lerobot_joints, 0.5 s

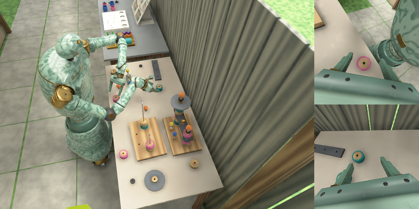R joints 60 -2 -50 82 44 -82 45, 631 95 105, 60 42 -68, 57 -82 -1, 78. L joints 92 45 -99 129 116 -58 -28, 325 42 97, -29 -57 -77, -89 45 0, 78. Torso joints 235. Base. Camera 686 -1022 1309, -2 62 -79, 100 3 0
{"right_j1.pos": 59.9, "right_j2.pos": -1.6, "right_j3.pos": -50.0, "right_j4.pos": 82.4, "right_j5.pos": 44.2, "right_j6.pos": -81.6, "right_j7.pos": 44.9, "right_grip.pos": 71, "left_j1.pos": 92.0, "left_j2.pos": 45.0, "left_j3.pos": -98.9, "left_j4.pos": 128.5, "left_j5.pos": 115.6, "left_j6.pos": -57.9, "left_j7.pos": -27.7, "left_grip.pos": 71, "t1.pos": 235.4, "forward.pos": 0.0, "left.pos": 0.0, "turn_left.pos": 0.0}

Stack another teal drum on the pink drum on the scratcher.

{"right_j1.pos": 68.8, "right_j2.pos": -13.1, "right_j3.pos": -52.9, "right_j4.pos": 55.1, "right_j5.pos": 44.8, "right_j6.pos": -59.8, "right_j7.pos": 26.3, "right_grip.pos": 71, "left_j1.pos": 92.0, "left_j2.pos": 45.0, "left_j3.pos": -98.9, "left_j4.pos": 128.5, "left_j5.pos": 115.7, "left_j6.pos": -57.9, "left_j7.pos": -27.7, "left_grip.pos": 71, "t1.pos": 235.4, "forward.pos": 0.0, "left.pos": 0.0, "turn_left.pos": 0.0}
